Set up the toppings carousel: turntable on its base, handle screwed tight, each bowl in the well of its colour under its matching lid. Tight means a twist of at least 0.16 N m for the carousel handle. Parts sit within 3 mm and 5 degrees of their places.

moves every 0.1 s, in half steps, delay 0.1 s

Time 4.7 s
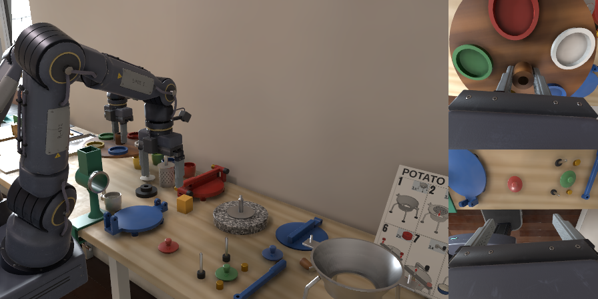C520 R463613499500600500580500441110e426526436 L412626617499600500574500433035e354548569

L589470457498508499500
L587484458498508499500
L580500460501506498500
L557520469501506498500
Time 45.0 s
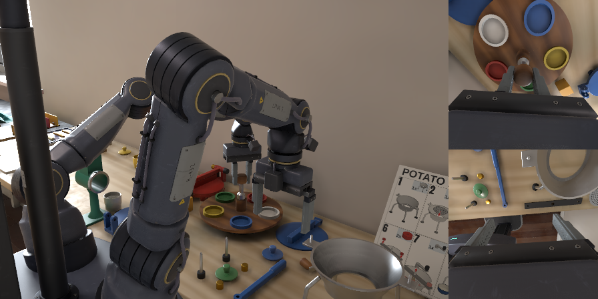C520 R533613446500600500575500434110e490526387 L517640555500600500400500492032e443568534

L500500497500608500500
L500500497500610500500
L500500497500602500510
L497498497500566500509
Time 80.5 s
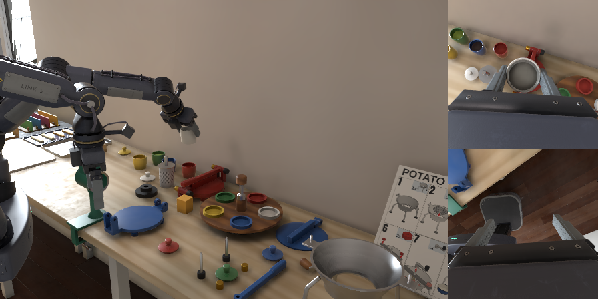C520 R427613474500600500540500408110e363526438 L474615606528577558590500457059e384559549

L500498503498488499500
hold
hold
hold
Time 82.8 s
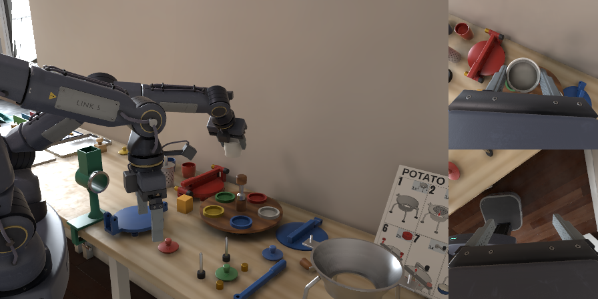C520 R470613437500600500540500408110e409526398 L517615569524577560593500464059e431561509

B523450500
B520457500
B517463500
B514472500
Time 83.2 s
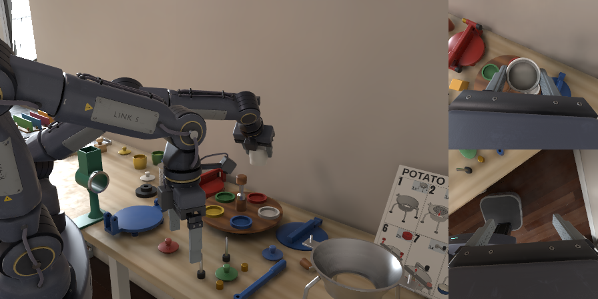C520 R487613422500600500540500408110e424526384 L534615554524577560593500464059e447561495

B509481500
B504491500
hold
hold
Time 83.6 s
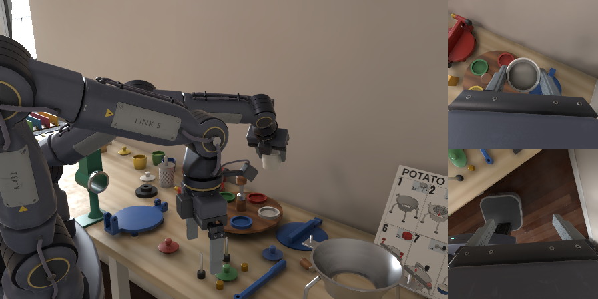C520 R493613416500600500540500408110e429526380 L540615549523577560593500464059e451560492

hold
hold
hold
hold
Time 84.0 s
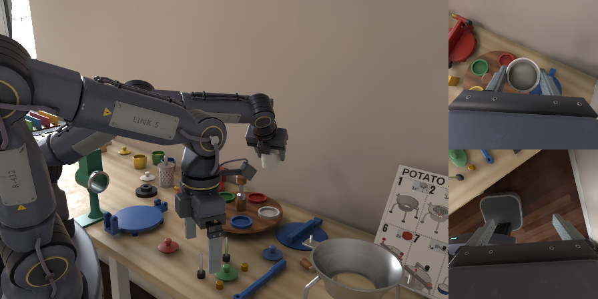C520 R493613417500600500540500408110e429526381 L540615549524577560593500464059e451561492

hold
L497524500
L497552500
L497576500
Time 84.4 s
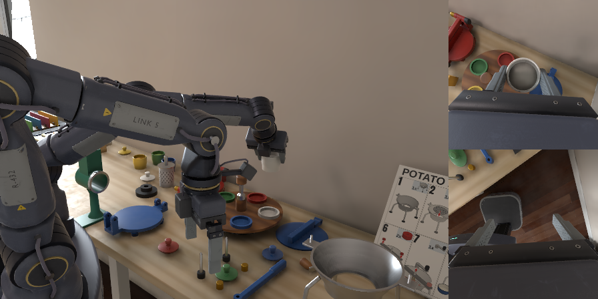C520 R493613417500600500540500408110e429526381 L540619549524577560593500464059e451561491

L497582500
L496584499
L496578499
L497564500
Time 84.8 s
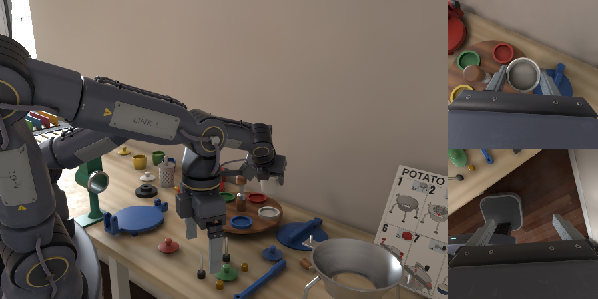C520 R493613417500600500540500408110e429526381 L540639549524577560593500464059e455569489

L497546500
L497522500
hold
hold
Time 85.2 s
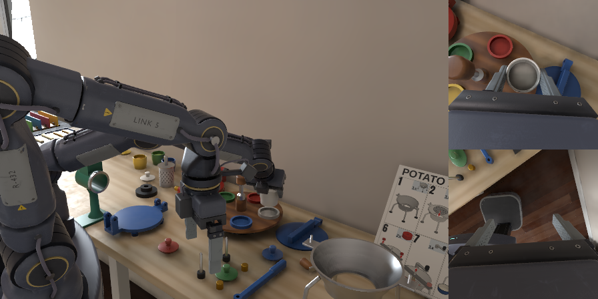C520 R493613417500600500540500408110e429526381 L540645549524577560593500464059e456573488

hold
hold
L499518502
L499538502
L499540502
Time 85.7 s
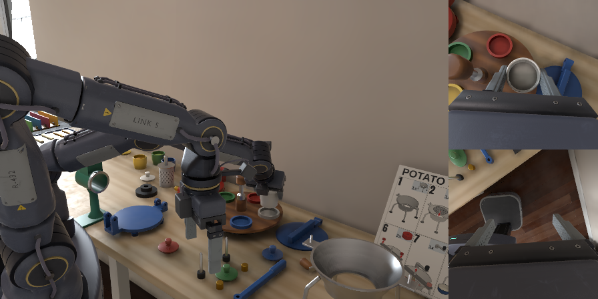C520 R493613417500600500540500408110e429526381 L540648549523577560593500464059e457573489

L499528502
L497520500
L497518500
hold
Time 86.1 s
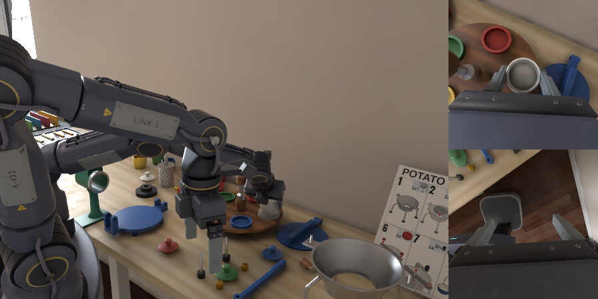C520 R493613417500600500540500408110e429526381 L540655549524577560593500464059e459578488

hold
hold
hold
L496502502500500500521
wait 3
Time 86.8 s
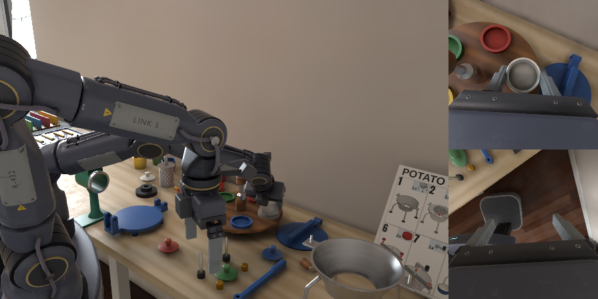C520 R493613417500600500540500408110e429526381 L540656549524577560593500464071e459579488

hold
hold
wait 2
L499468502
L499436502500500500504
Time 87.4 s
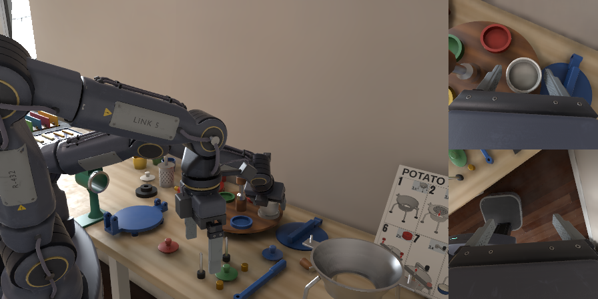C520 R493613417500600500540500408110e429526381 L540656549524577560593500464080e459579488

L496410502497498500500
L492402506496496502500
L486396517496496502500
L476402529497496500500
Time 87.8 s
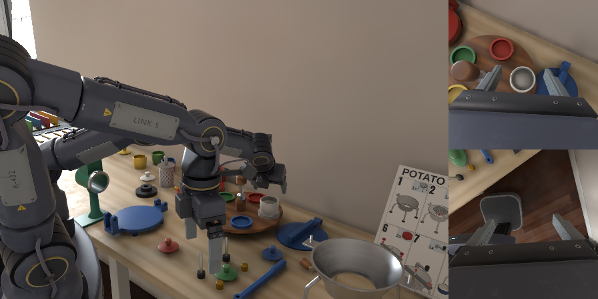C520 R493613417500600500540500408110e429526381 L539636550522578559594500465080e454567491

L460424550497494500500
L449450570496494502500
L439478585496494502500
L435502587496494502500
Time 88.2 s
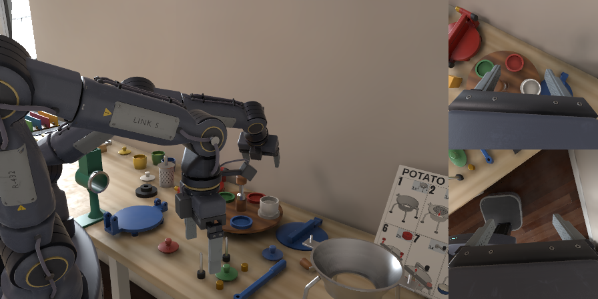C520 R493613417500600500540500408110e429526381 L531622562519580557595500469084e448556498

L434516588496494502500
L435522587496494502500
L435524587494494500500
L438524584494494500500
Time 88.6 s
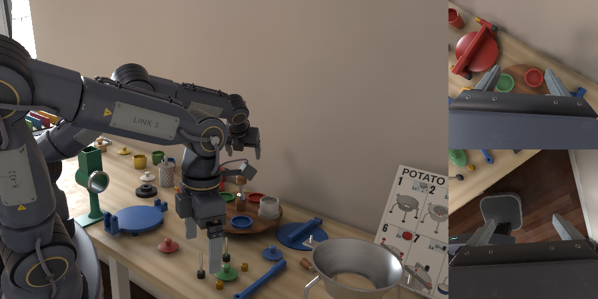C520 R493613417500600500540500408110e429526381 L517626581515582555596500473084e445552509

L436524585496494502500
L435526587496492502500
L436526585494492500500
L436526585494494500500
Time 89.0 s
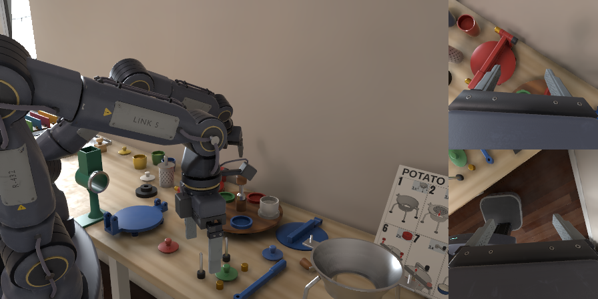C520 R493613417500600500540500408110e429526381 L504631599512584553598500478084e442552521

L436524585497494500500
L436526582497494500500e489516556
L436526582494494500500e487520559
L438526584494494500500
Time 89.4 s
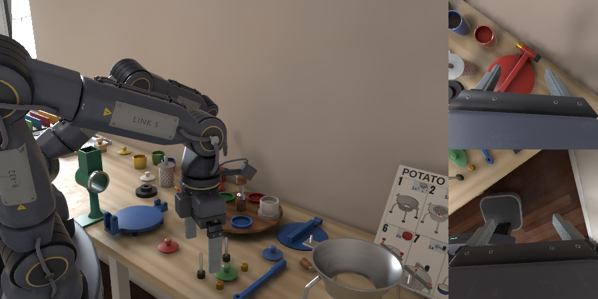C520 R492613417500600500540500408110e429526381 L490638618509586551598500482084e439555534

L438526584497496500500
L438530584497496500500
L439532582497494500500
L443536575497494500500
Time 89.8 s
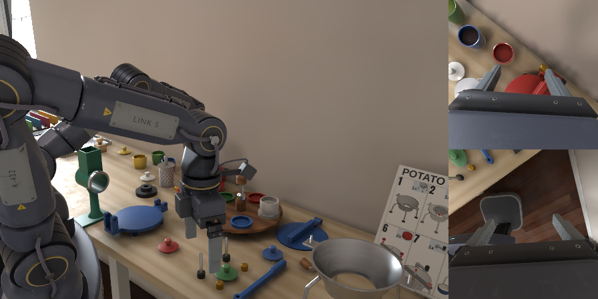C520 R492613417500600500540500408110e429526381 L477644636507587548599500486084e434562549

L457538555497496500500
L475534533
L487520515
hold
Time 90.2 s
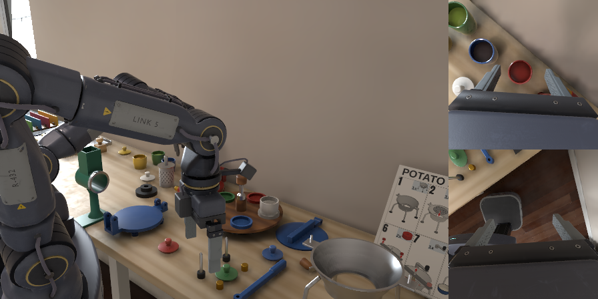C520 R492613417500600500540500408110e429526381 L469652647505588546599500489084e432568556

hold
hold
L498498499
hold
hold
L500498497
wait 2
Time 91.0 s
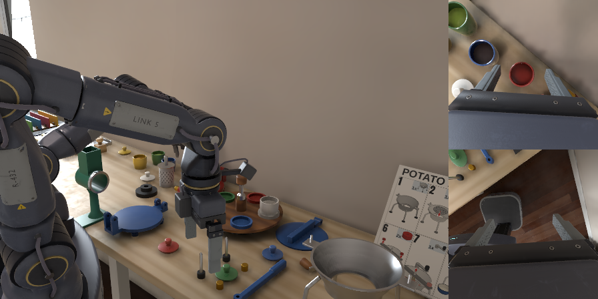C520 R492613417500600500540500408110e429526381 L469652647505588547599500489084e432568556

hold
L497522497
L496544499
L496554499
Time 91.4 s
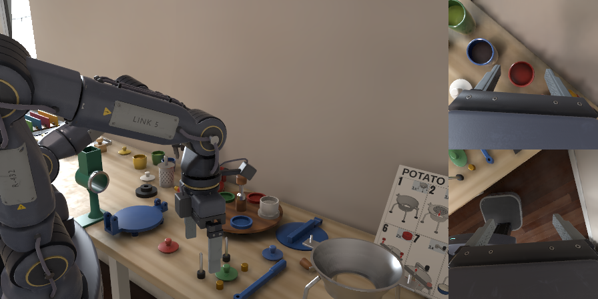C520 R492613417500600500540500408110e429526381 L468657647505588547599500489084e433571557

L497548500500500500469
L497538497
L498528499
hold
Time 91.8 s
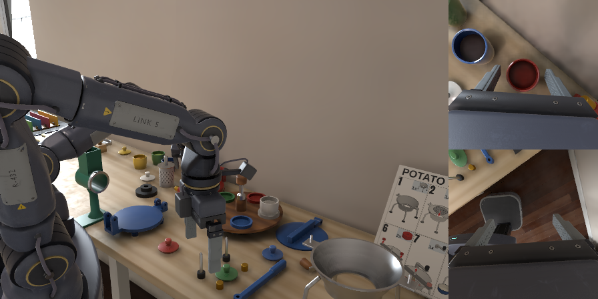C520 R492613417500600500540500408110e429526381 L468666647505588547599500489070e434576558

L498502499
hold
hold
L500464497500504500493
L503430497500508500504
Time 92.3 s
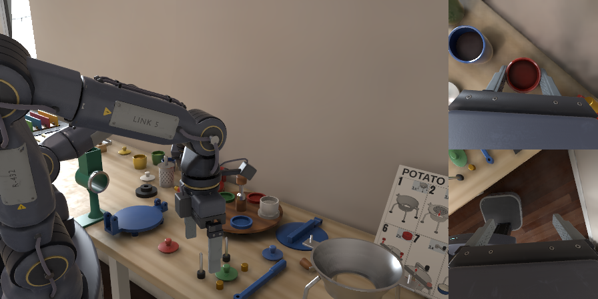C520 R492613417500600500540500408110e429526381 L468667647505588547599500489059e434576559

L508404491498514499500
L515402479500518500500
L532410462500522500500
L548428443500524500500
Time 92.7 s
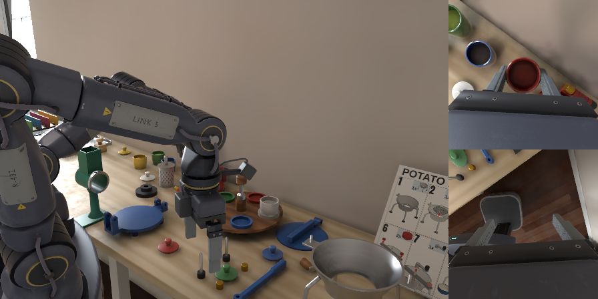C520 R492613417500600500540500408110e429526381 L470649645510588546598500479059e430565556

L562454429500526500500
L568476422500526500500
L569492417500526500500
L569498417500526500500
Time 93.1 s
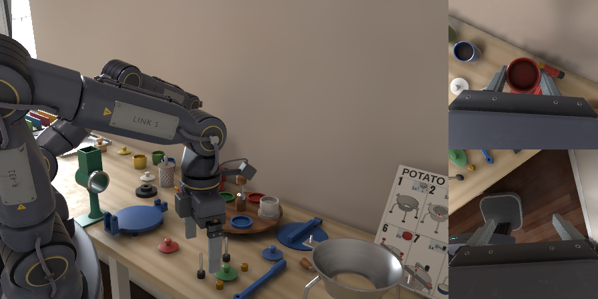C520 R492613417500600500540500408110e429526381 L485639629519589542591500459059e430554546

L571500416500526500500
L571500416498528499500
L568500416498528499500
L571500416501528498500
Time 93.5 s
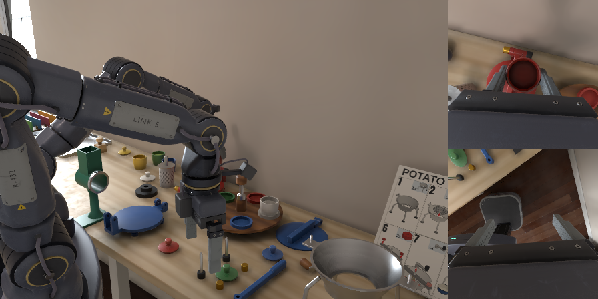C520 R493613417500600500540500408110e429526381 L498639613526589538582500443059e432553542

L569500417501526498500
L569502414500526500500
L567502418500524500500
L568504419500524500500
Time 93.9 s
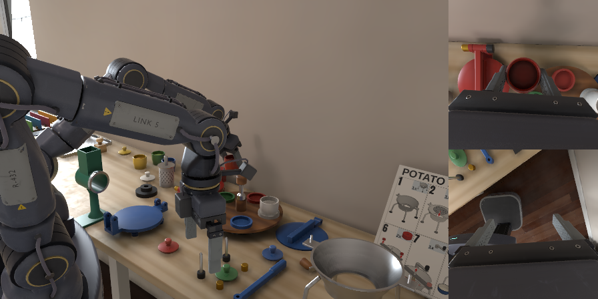C520 R492613417500600500540500408110e429526381 L516640593534588532568500426059e438554535

L569506417498524499500
L561512424498520499500
L546522442500516500500
L528528463501512498500
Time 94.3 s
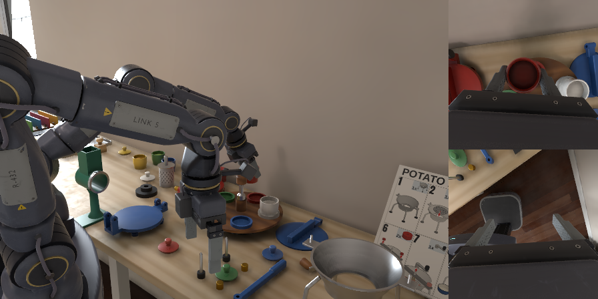C520 R493613417500600500540500408110e429526381 L530643576539589525555500416059e444558530

L510516485
L501504496
hold
L497498500
